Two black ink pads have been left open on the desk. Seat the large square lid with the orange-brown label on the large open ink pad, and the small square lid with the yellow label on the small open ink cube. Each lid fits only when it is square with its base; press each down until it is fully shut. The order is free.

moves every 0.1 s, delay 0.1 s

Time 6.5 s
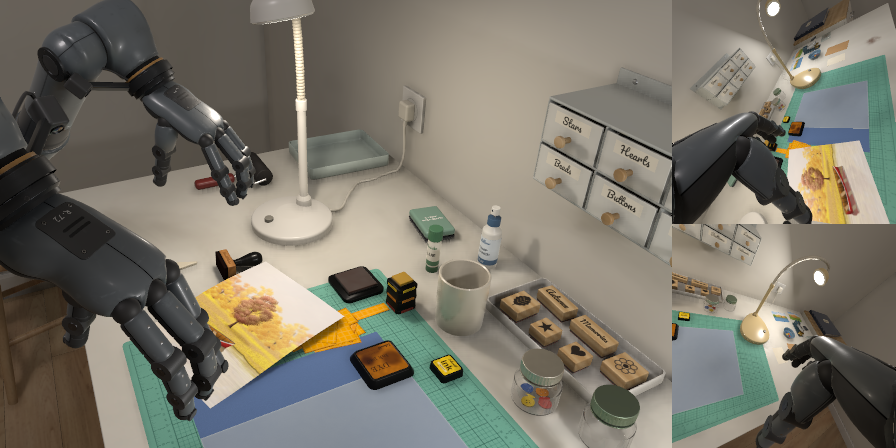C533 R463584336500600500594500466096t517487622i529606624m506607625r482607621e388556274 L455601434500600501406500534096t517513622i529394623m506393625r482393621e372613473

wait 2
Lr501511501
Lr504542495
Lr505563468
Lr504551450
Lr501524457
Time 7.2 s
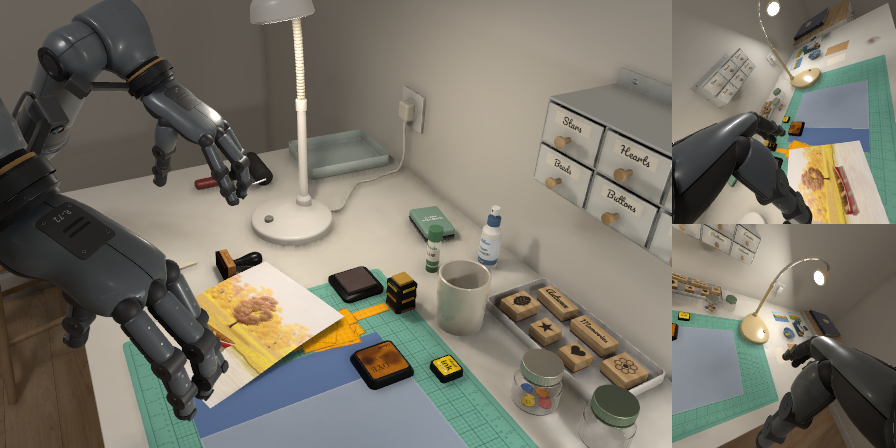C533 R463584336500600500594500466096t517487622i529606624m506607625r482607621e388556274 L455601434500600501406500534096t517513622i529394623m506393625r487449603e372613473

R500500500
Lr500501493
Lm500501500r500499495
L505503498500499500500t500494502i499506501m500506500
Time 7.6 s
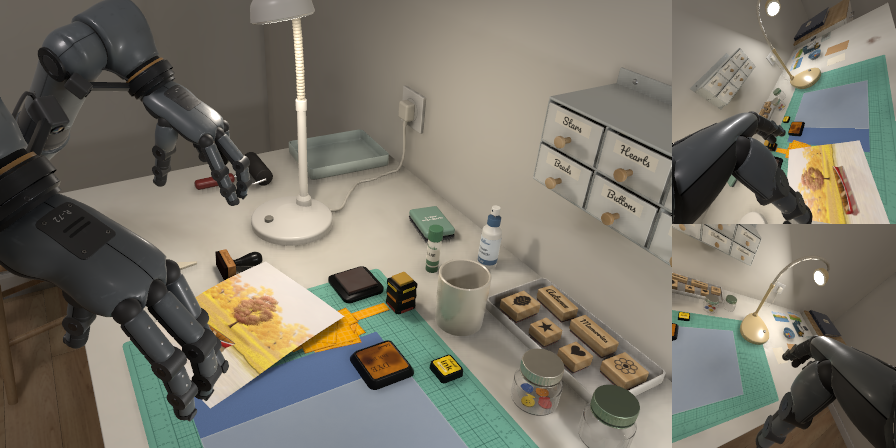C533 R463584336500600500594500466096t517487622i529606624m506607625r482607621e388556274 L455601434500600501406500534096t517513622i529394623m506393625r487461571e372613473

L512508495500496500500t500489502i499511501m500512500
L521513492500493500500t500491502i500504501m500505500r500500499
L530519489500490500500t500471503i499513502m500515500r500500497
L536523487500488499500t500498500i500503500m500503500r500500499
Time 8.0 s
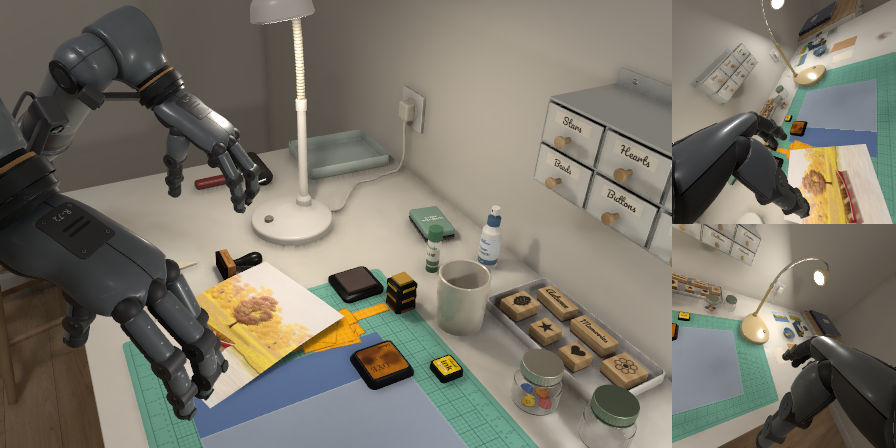C533 R463584336500600500594500466096t517487622i529606624m506607625r482607621e388556274 L462605432499600501404499526084t517503624i528402625m506402625r487460567e375610473

L539526486500488499500t500485501i499509501m500509500r500500499
L541527485500487499500t502467494i499517499m500517498r500500498
L541527484499487499500t500507499i500498499m500499500r500500501
L541527484499487499500t500519498i501491498m500491500e529481492
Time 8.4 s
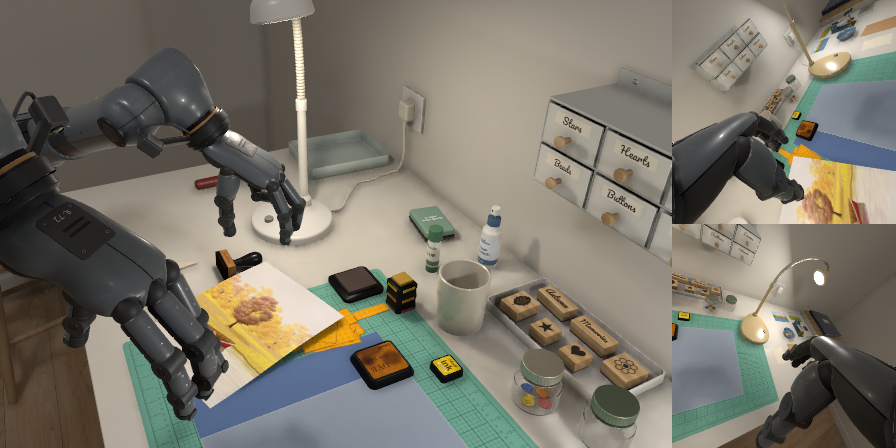C533 R463584336500600500594500466096t517487622i529606624m506607625r482607621e388556274 L477615426499600501400499509052t517482626i527414626m506414624r487460565e382604473

L542527484500487499500i501487499e533487487
L542526485500487499500e536503480
L542526484500486499500m500498500
L539526484500486499500
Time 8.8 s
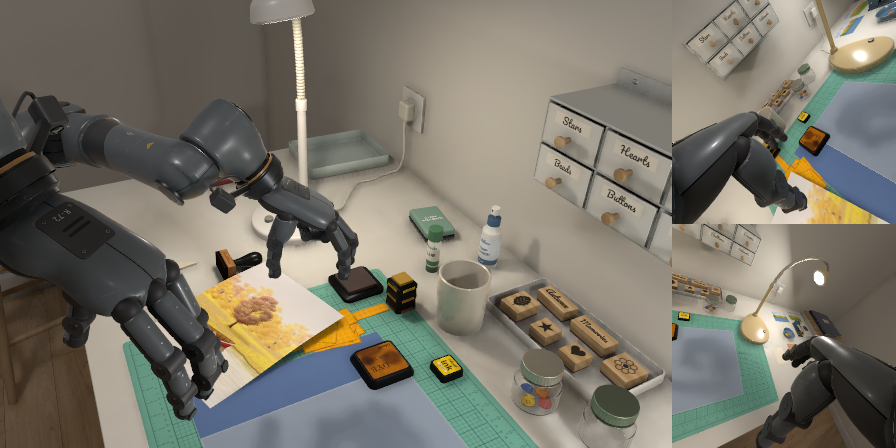C533 R463584336500600500594500466096t517487622i529606624m506607625r482607621e388556274 L498628420499600501401499486079t517500624i528405625m506406624r487460566e401602463

L534524485500485499500
L529524487500486499500
L525524489500489498500
L521526491500493499500
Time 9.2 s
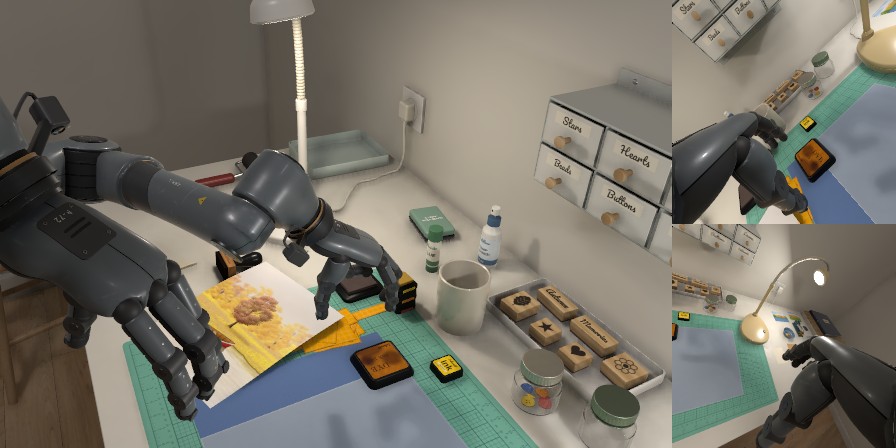C533 R463584336500600500594500466096t517487622i529606624m506607625r482607621e388556274 L512639414499600500406499465079t517501624i528405625m506405625r487460566e413610450

L516529493500495499500
L511527495500497499500
L506522497500497499500
L502514499
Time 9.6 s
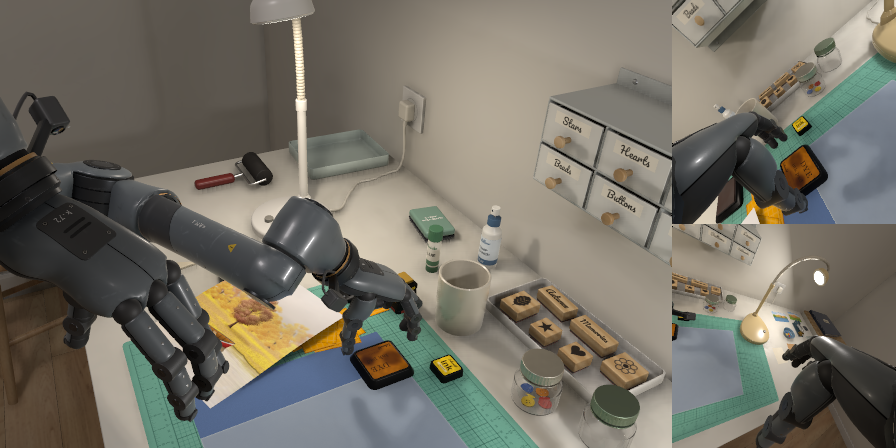C533 R464584336500600500594500466096t517487622i529606624m506607625r482607621e388556274 L519651412500600500409500459079t517501624i528405625m506405625r487460566e416614443

hold
hold
hold
hold
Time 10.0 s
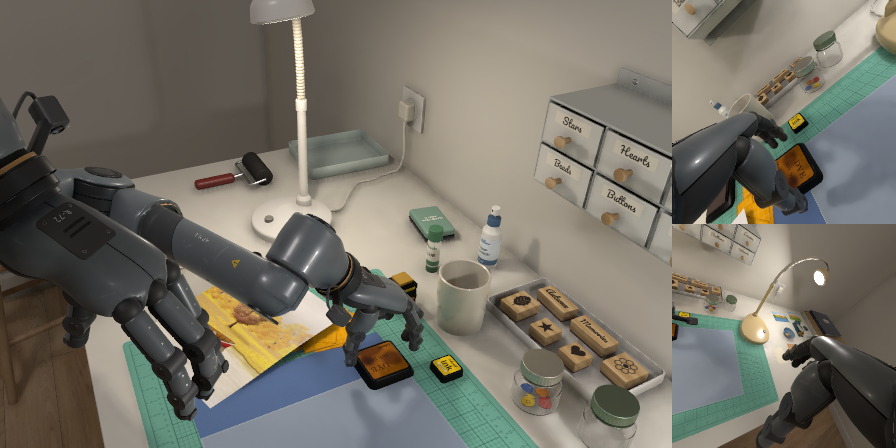C533 R463584336500600500594500466096t517487622i529606624m506607625r482607621e388556274 L519654412500600500409500457079t517501624i528405625m506405625r487460566e415615443

L501502501
L501505503500499500500
L501506504
L502507504500499500500
L501509502
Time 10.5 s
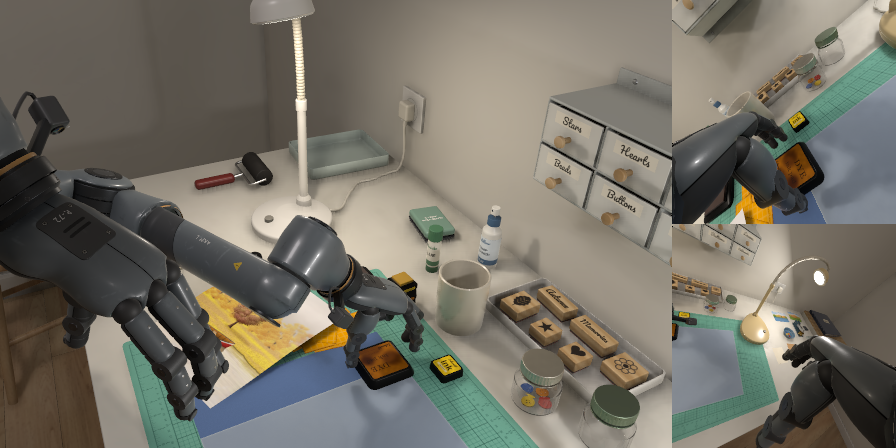C533 R463584336500600500594500466096t517487622i529606624m506607625r482607621e388556274 L520656414500600500410500456079t517501624i528405625m506405625r487460566e415616443

L500511500t500498500i500503500m500503500
L499510500t500495500i500505500m500505500
L500506500m500505500
Lt500496500i500505500m500505500
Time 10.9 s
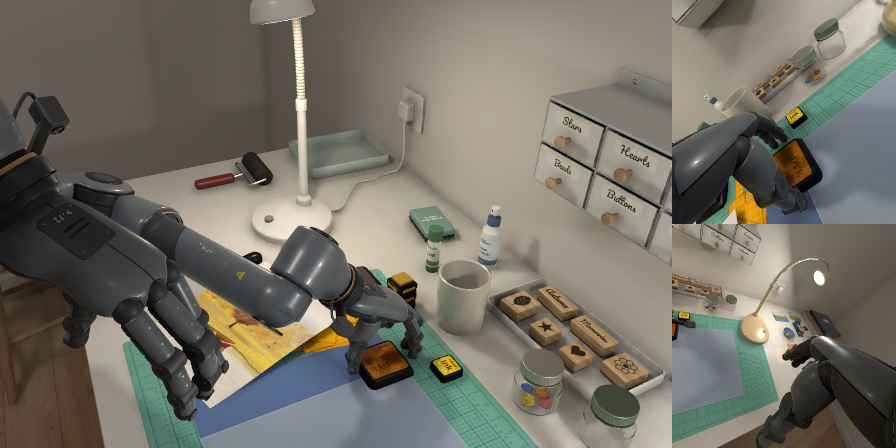C533 R463584336500600500594500466096t517487622i529606624m506607625r482607621e388556274 L520660414500600500410500456073t517498624i528409625m506409625r487460566e415617442

Lt500496500i500505500m500505500
Lt500496500i500505500m500505500
Lt500496500i500505500m500505500
L499500500i500502500m500502500
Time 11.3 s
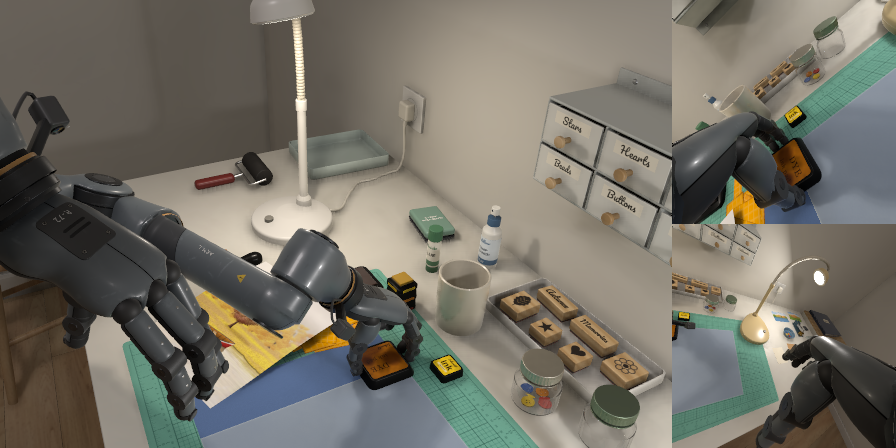C533 R463584336500600500594500466096t517487622i529606624m506607625r482607621e388556274 L520660414500600500410500456064t517495624i527414625m506414625r487460566e415617442

Lt500486500i500506500m500506499r500500498
Lt501475498i499511500m500510498r500500497
L500500500t501472497i499513499m500512498
Lt502472497i499514499m500514498r500500497
Li499515499r500500497
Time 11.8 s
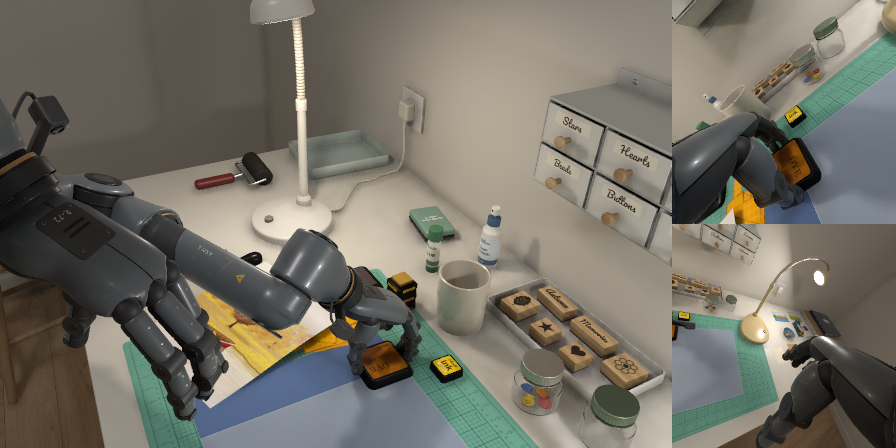C533 R463584336500600500594500466096t517487622i529606624m506607625r482607621e388556274 L520660414500600500410500456061t516492624i527415625m506415625r487460564e415617442

L500498500
L500490500t503472496r500500497e502493503
L500479500
L500466500
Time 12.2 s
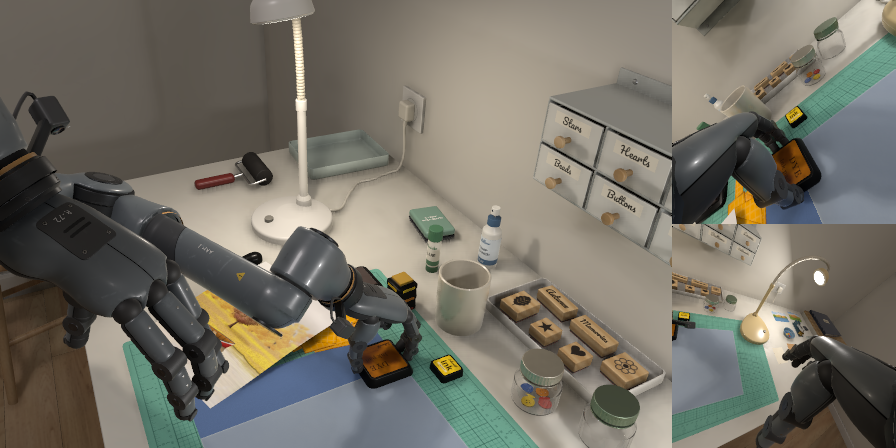C533 R464584336500600500594500466096t517487622i529606624m506607625r482607621e388556274 L520657414500600500410500456061t516492624i527415625m506415625r487460560e415615443

L500458504m500514497r500499498
L497462519
L494470536
L492484548499499500500r500499499
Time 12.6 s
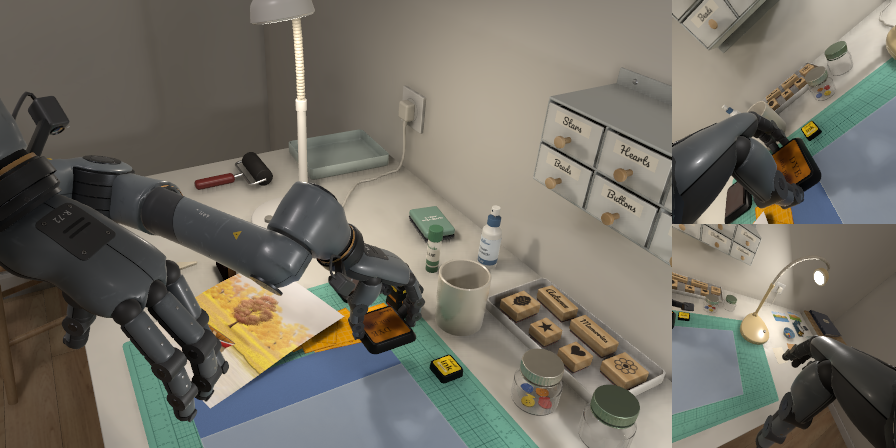C533 R463584335500600500594500466096t517487622i529606624m506607625r482607621e388556274 L519641419500600500410501456061t516492624i527415625m506415625r487459558e414609449

L491494553
L491500555e479489525
L491503553e480489522
L491509549e481492518
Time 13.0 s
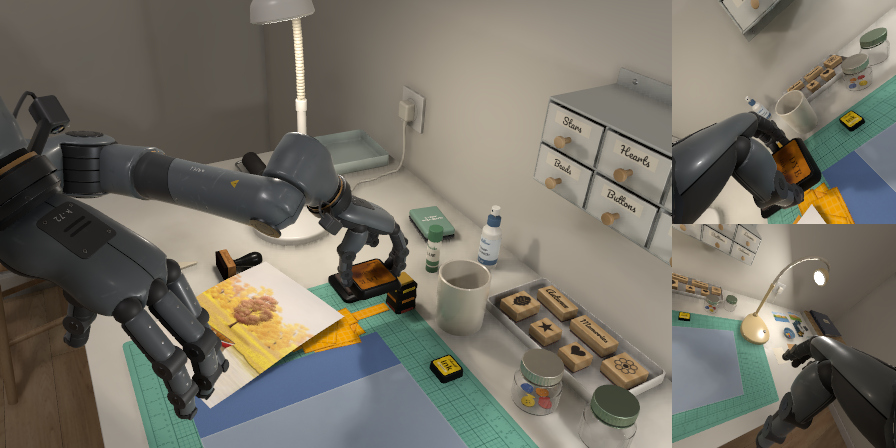C533 R463584336500600500594500466096t517487622i529606624m506607625r482607621e388556274 L515638443501600499410500456061t516492624i527415625m506415625r487458557e405604460

L492516542500499500500e484497513
L494524531e489504507
L496528520e493507503
L498527511
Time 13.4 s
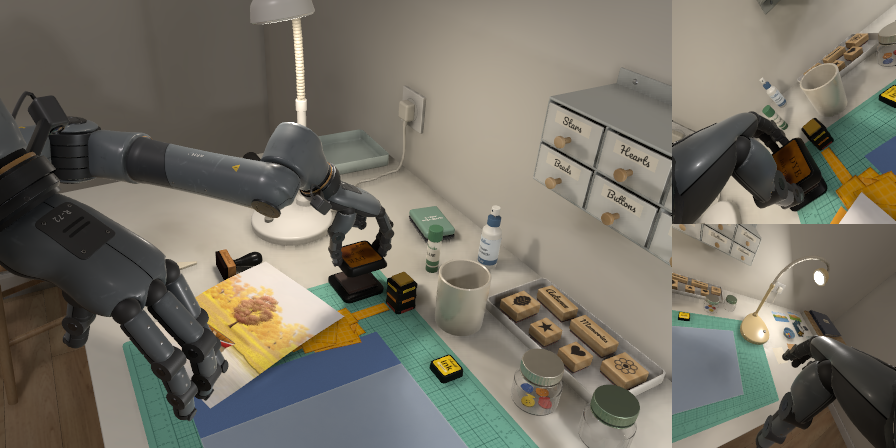C533 R463584336500600500594500466096t517487622i529606624m506607625r482607621e388556274 L512647459501600499411500455061t516492624i527415625m506415625r487458557e399605464

L499522504
L499512501500500500500
hold
hold
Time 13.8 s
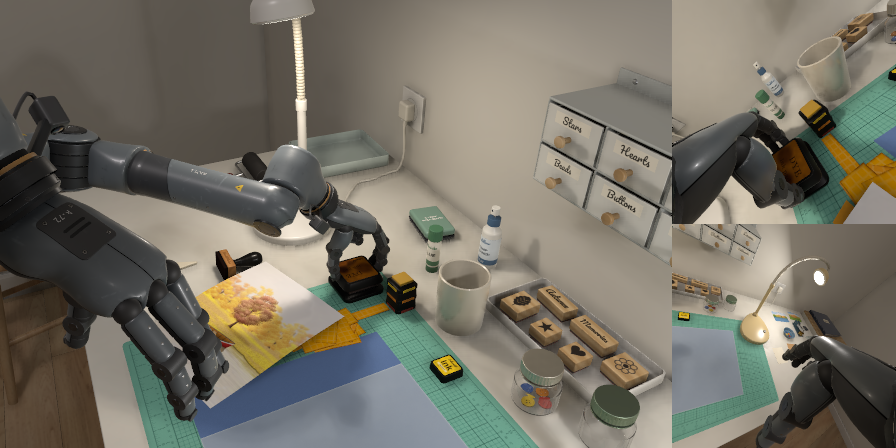C533 R463584336500600500594500466096t517487622i529606624m506607625r482607621e388556274 L512654461500600499411500455061t516492624i527415625m506415625r487458557e399607463

L500500499
hold
L500503499t504472497r500499499
L500506498500500499500
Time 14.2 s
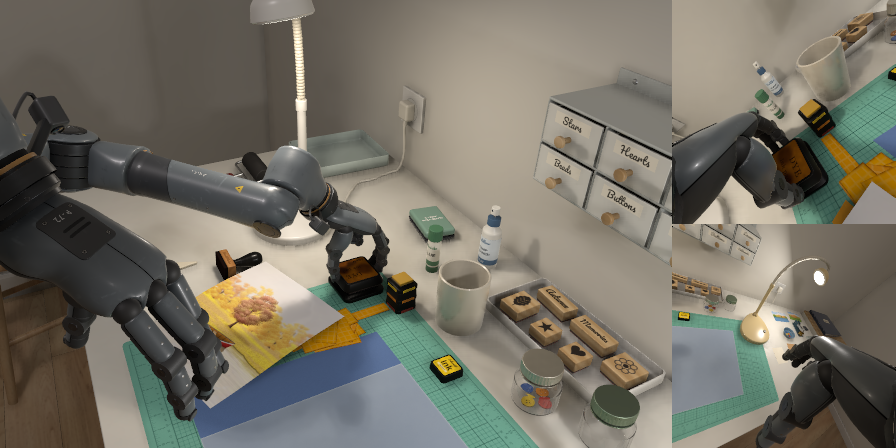C533 R463584336500600500594500466096t517487622i529606624m506607625r482607621e388556274 L512655461501600499411500455061t517492624i527415625m506415625r486457557e399607463

L500507498
L500507499
L499510500
L499513500
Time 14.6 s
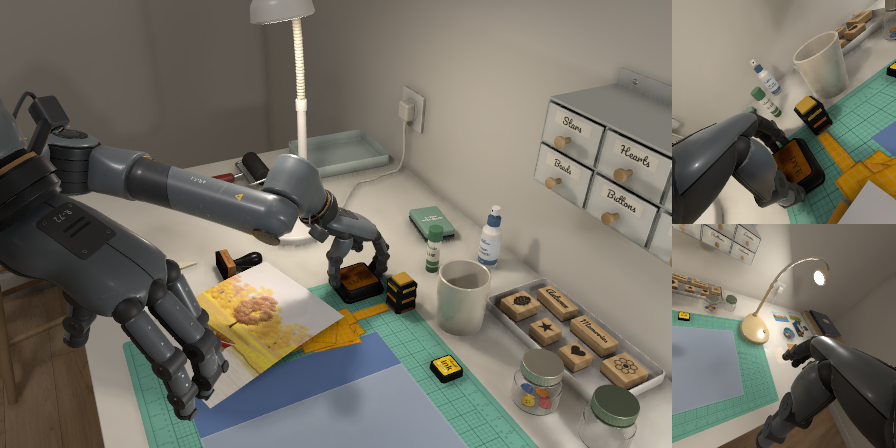C533 R463584336500600500594500466096t517487622i529606624m506607625r482607621e388556274 L512658460502600499411501455061t518493624i527415625m506415624r486457556e399609463

R500500500 L498518501
L498523501499500501500
L498525501t501472496
L498525501
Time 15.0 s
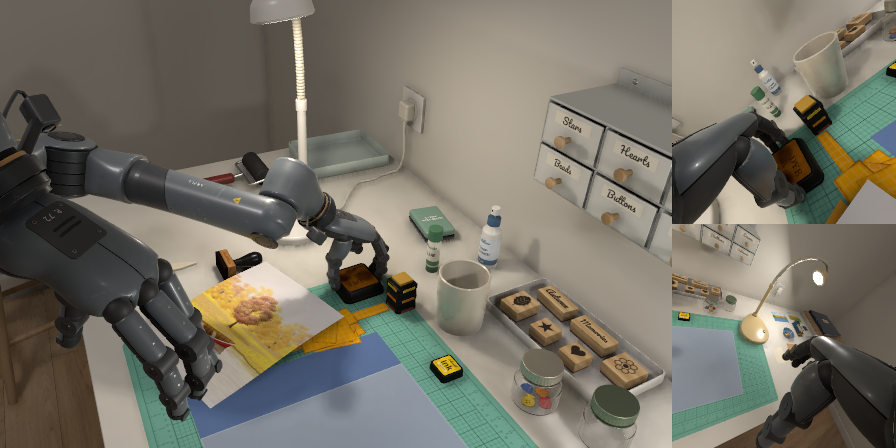C533 R462584335500600500594500466096t517487622i529606624m506607625r482607621e388556274 L512658460504600499411503455061t518493624i527415625m506416624r486457556e399610462

hold
L498522501
L498513501
L499504501
L499502501
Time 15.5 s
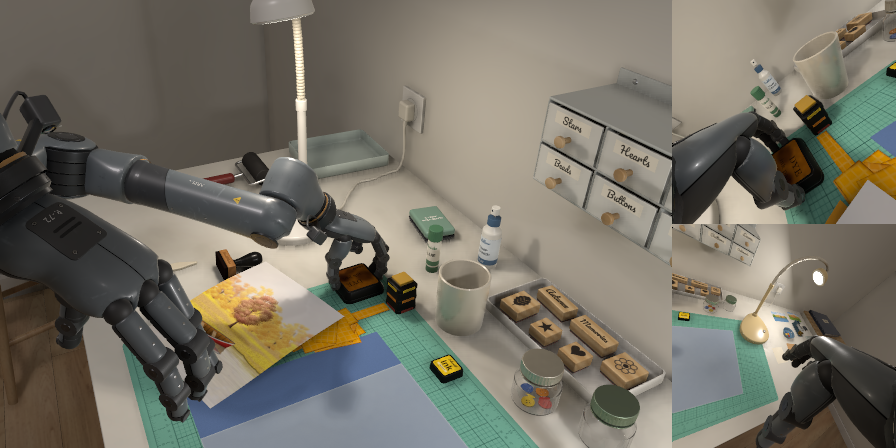C533 R463584335500600500594500466096t517487622i529606624m506607625r482607621e388556274 L512658460503600498411502455061t517493623i527415625m506416624r486457556e399610463

hold
hold
hold
L499502500t501479498i499510499m500510499
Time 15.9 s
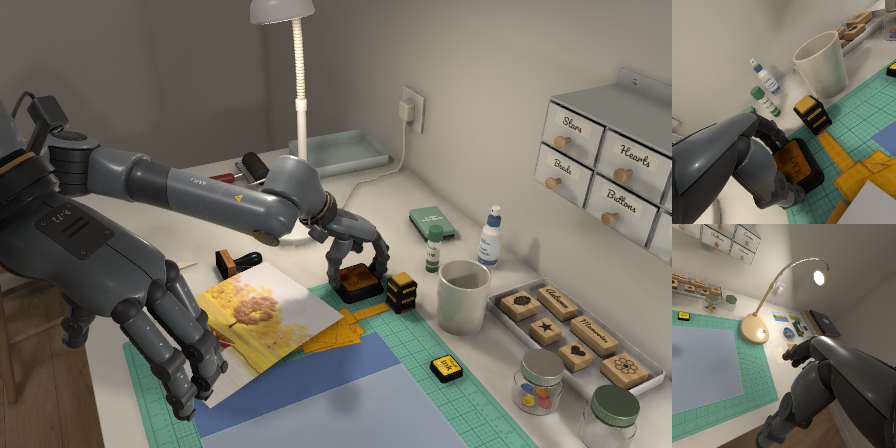C533 R463584336500600500594500466096t517487622i529606624m506607625r482607621e388556274 L512658460502600498411501455061t517493623i527415625m506415624r486457556e399609463

L499501500t500493500i500503500m500503500
Lt500501500i500499500m500499500
L499500501t500501500i500499500
Lt500502500i500499500m500499500
Lt500502500i500498500m500498500
Lt500505500i501495500m500495500r500501502
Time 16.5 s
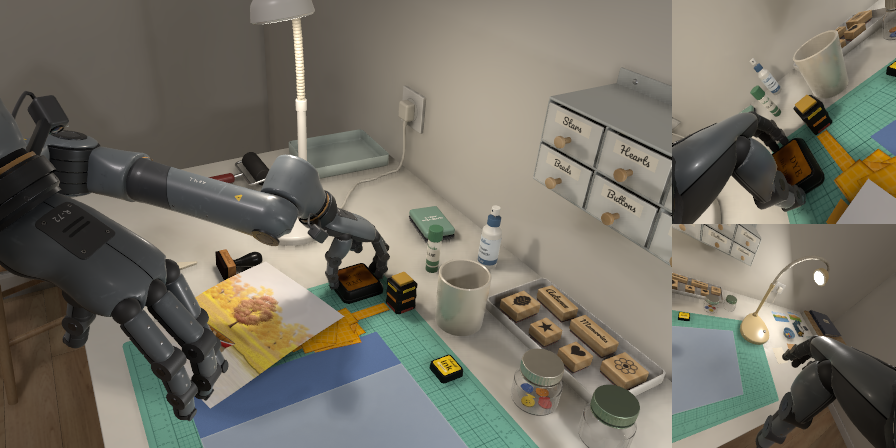C533 R463584336500600500594500466096t517487622i529606624m506607625r482607621e388556274 L512658460502600498411501455066t517496623i527413625m506413624r486457556e398609463

Lt500507500i501491500m500490500r500501505
Li501494500m500493500r500501505
Lt500502500r500501505
L500497500t500496500i500503500m500504500r500502506
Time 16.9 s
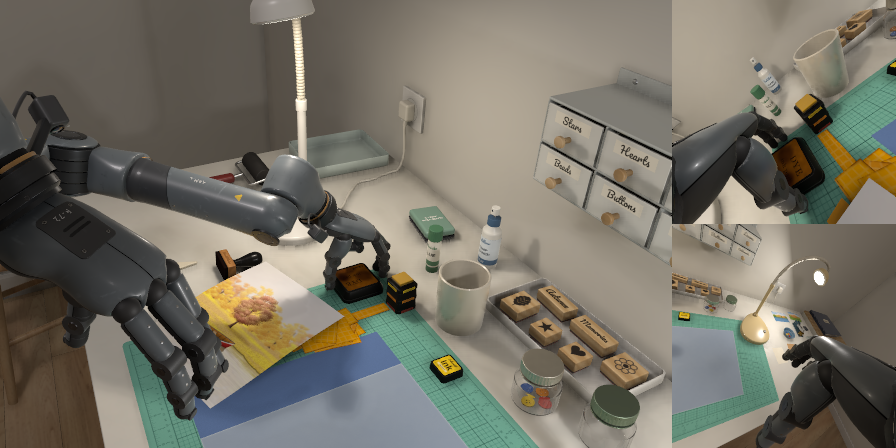C533 R463584336500600500594500466096t517487622i529606624m506607625r482607621e388556274 L512658461501600498411501455081t517502623i528405625m506405624r487458562e398609463

L500489500t500490500i499509500m500510500
L500479500t499487500i499512500m500513500
L501467500t499488500i499512500m500512500
L502457498t500497500i500501500m500501500e504480504
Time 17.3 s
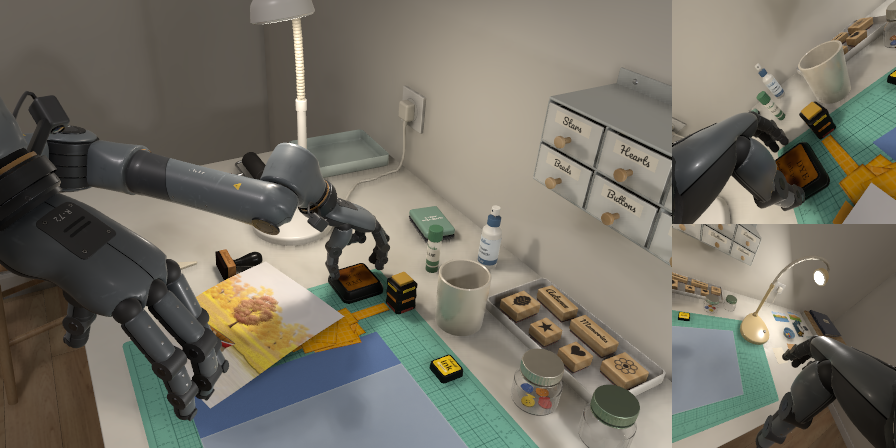C533 R463584336500600500594500466096t517487622i529606624m506607625r482607621e388556274 L512651461501600498411501455059t517491624i527415625m506416624r487460566e398607464

L506453491501500501500t501490500i500504500m500504500r500500499
L512456482t500498500i500504500r500500501
L521469469t500497500
L527485458t500493499i500504499m500504499r500499500
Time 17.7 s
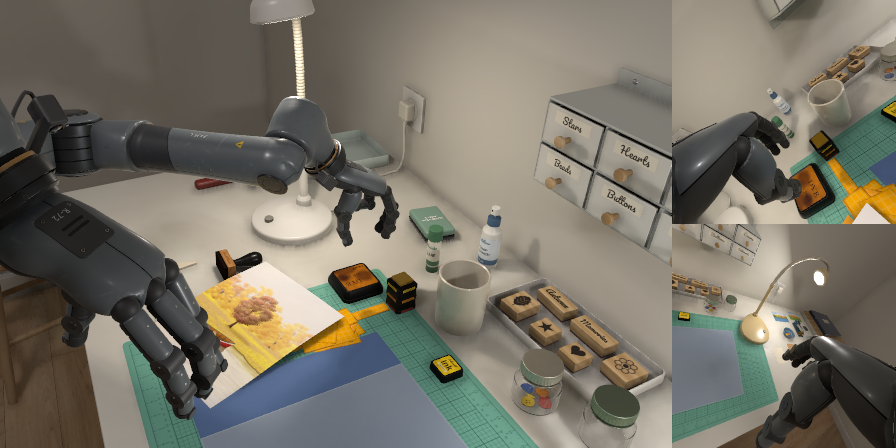C533 R463584336500600500594500466096t517487622i529606624m506607625r482607621e388556274 L517631453501600499411500455047t517485624i526421625m506421624r487460567e406600460

L530495453501500500500t500499500i500501500m500501500r500499500
L530498453t500501500r500500501
L530499452r500501501
L529500453501501499500
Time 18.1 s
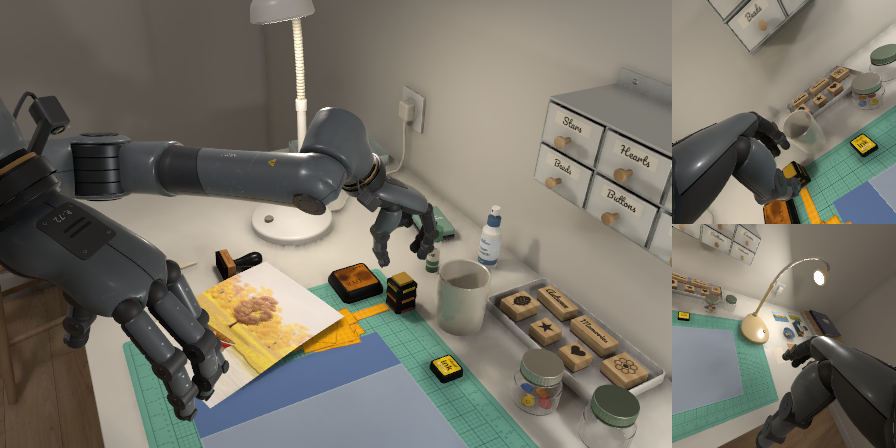C533 R463584336500600500594500466096t517487622i529606624m506607625r482607621e388556274 L530630432500600499411499455045t517483623i526422625m506422624r487460567e421602442

L527507455
L525514459
L520522469
L513528479
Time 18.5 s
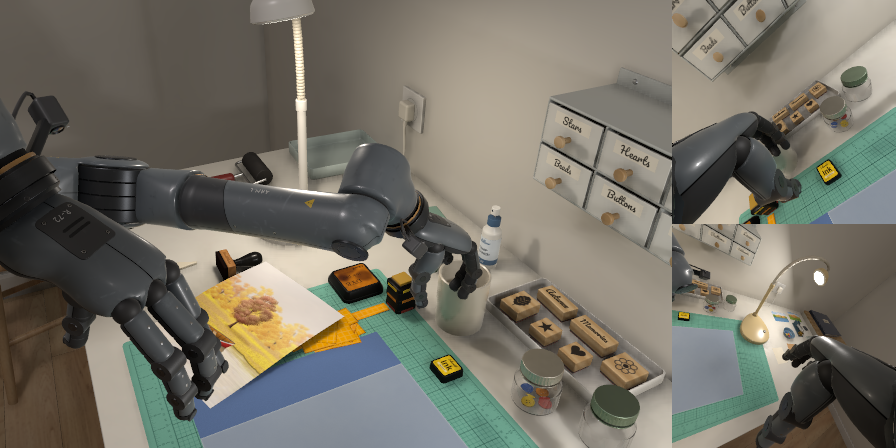C533 R463584336500600500594500466096t517487622i529606624m506607625r482607621e388556274 L541636415500600500410500456045t517484623i526422625m506422624r487460567e430601422

L508533488500500500500
L504534493
L502529497
L500523499
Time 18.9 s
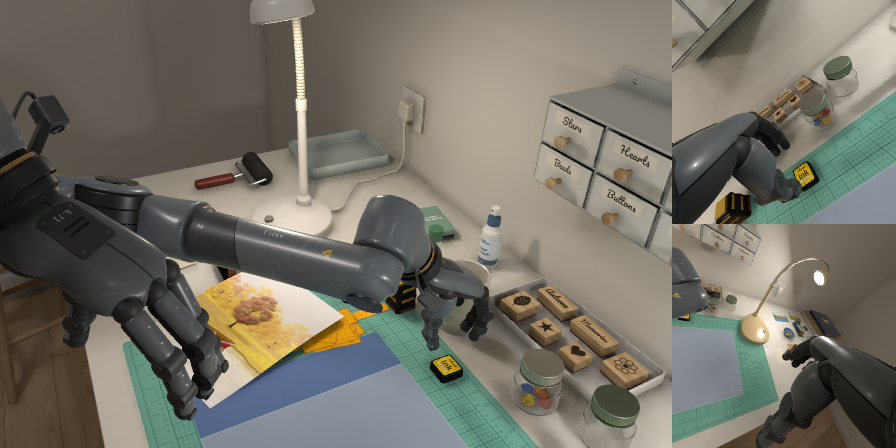C533 R463584336500600500594500466096t517487622i529606624m506607625r482607621e388556274 L543650411499600500410499455045t517484623i526422625m506422624r487460567e431604414

L500512500
L500504501
hold
hold
L499507500
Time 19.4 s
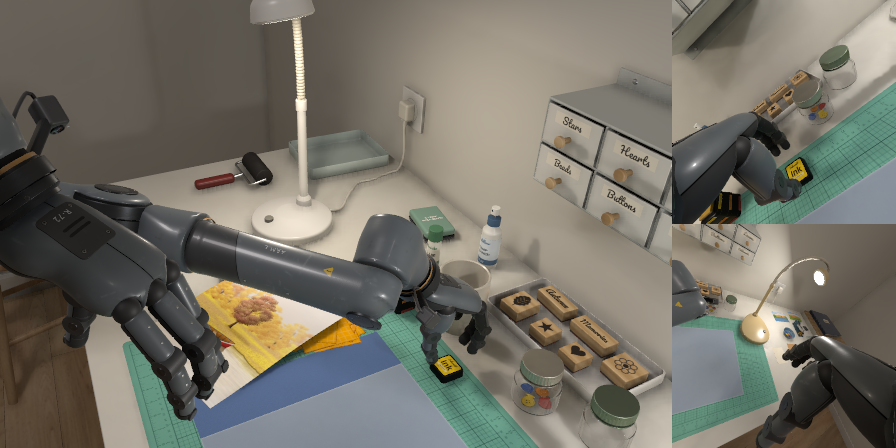C533 R463584336500600500594500466096t517487622i529606624m506607625r482607621e388556274 L544653411500600500410500456045t517484623i526422625m506422624r487460567e431605413

L498514501
L498516501
L499514500t500497500i500503500m500502500
L500510500t500495500i500505500m500504500
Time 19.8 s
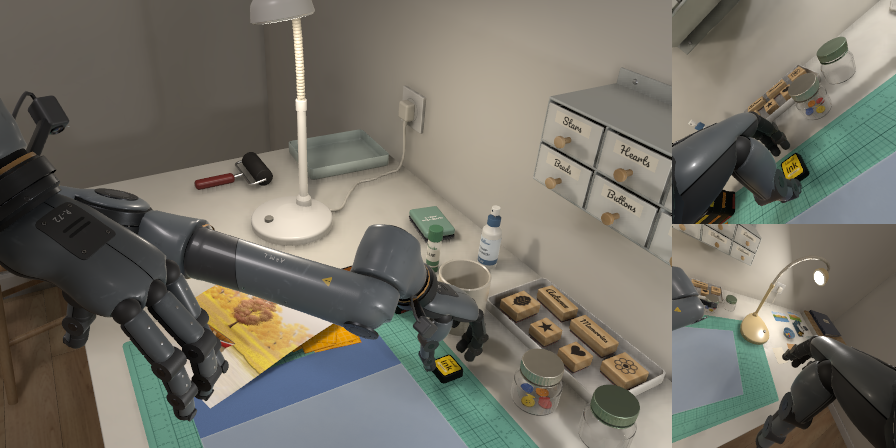C533 R463584336500600500594500466096t517487622i529606624m506607625r482607621e388556274 L543658411500600500410500455045t517484623i526422625m506422624r487460567e431607412

L500505500t500495500i500505500m500504500
L500502500t500496500i499505500m500504500
Lt500496500i499505500m500504500
Lt500496500i499505500m500504500
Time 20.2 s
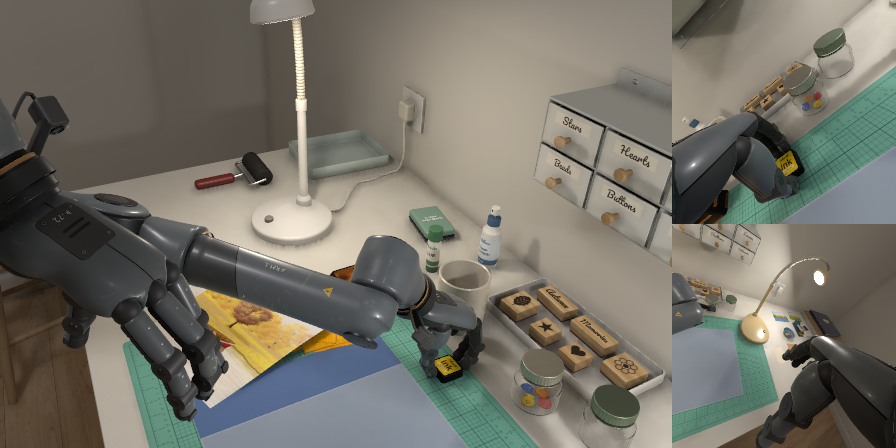C533 R463584336500600500594500466096t517487622i529606624m506607625r482607621e388556274 L543661411500600500410500455035t517479624i526429625m506427624r487460567e431607411

Lt500501500i500501500m500504500
Lt500499500i500502500m500499500
Lt501485497i499508498m500505498r500499498
Lt503470491i499515496m500511496r500500497
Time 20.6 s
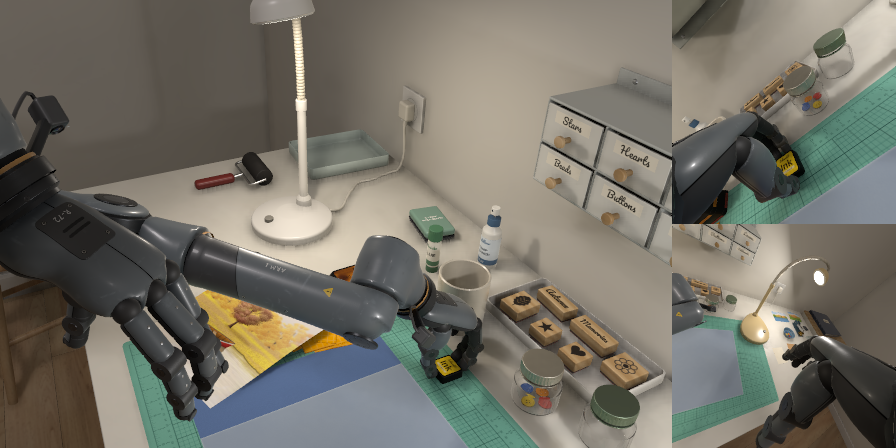C533 R463584336500600500594500466096t517487622i529606624m506607625r482607621e388556274 L543661411500600500410500455033t517479624i526430625m506429624r487460567e431607411

Lt504461485i498520493m500518493r500500497
Lr500500497
Li498521493m500518493r500500497
L500498500t506463485r500500497
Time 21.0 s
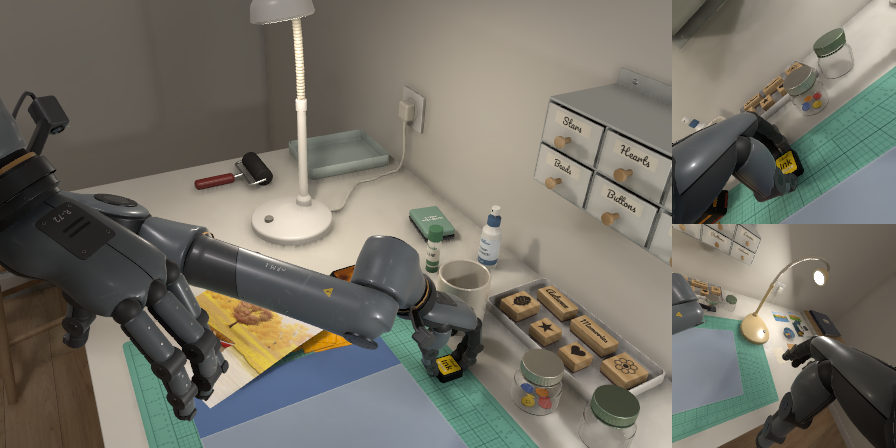C533 R463584336500600500594500466096t517487622i529606624m506607625r482607621e388556274 L543661411500600500410500455029t515476623i526431625m506430624r487460564e431607411

L500490500r500500497
L500480500
L499471500r500499497e501491514
L499463501500499500500e501487514
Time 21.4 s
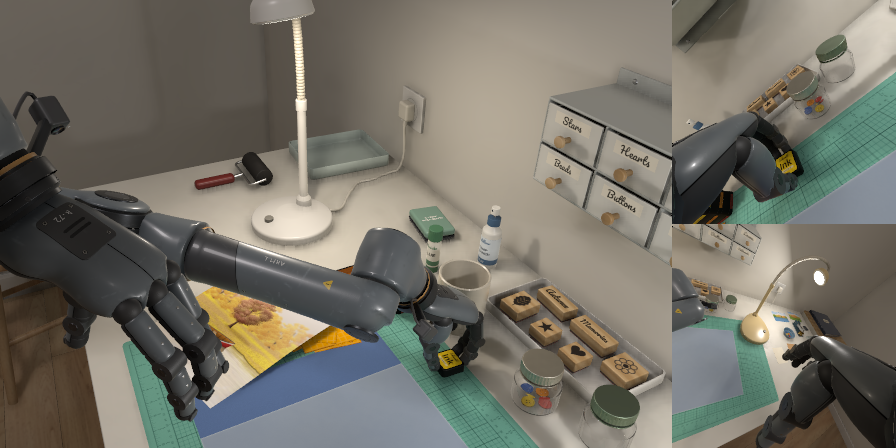C533 R463584336500600500594500466096t517487622i529606624m506607625r482607621e388556274 L543655411500600500410500455029t515476623i526431625m506430624r487460560e431605414

L499457505500498500500
L497455511500498500500t507463485r500499498
L492464524500498500500
L486476537499497500500
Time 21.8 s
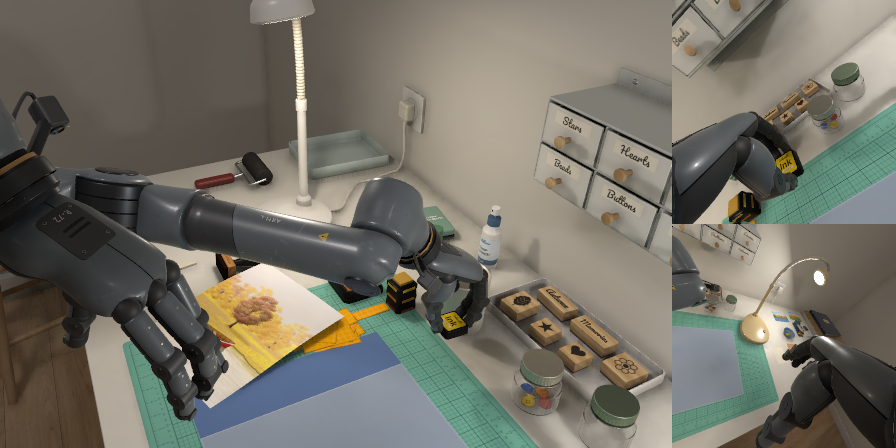C533 R463584336500600500594500466096t517487622i529606624m506607625r482607621e388556274 L542636415500600500412500453029t516476623i526431625m506430624r487458557e430600422

L484489545499497500500
L483498547500497500500
L484505545500497500500
L485510541500497500500e483502529
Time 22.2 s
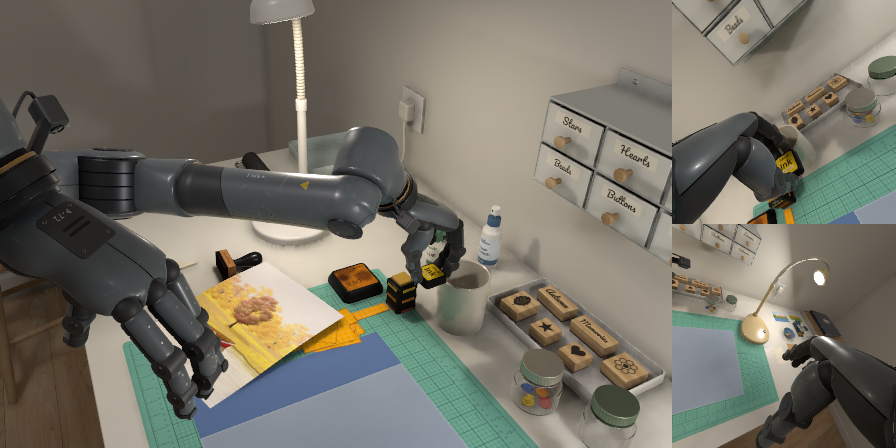C533 R463584336500600500594500466096t517487622i529606624m506607625r482607621e388556274 L535632434501600500414501449029t516476623i526431625m506430624r487458556e424602438

L488517533
L491522523500499500500
L495522513
L498518506500499500500
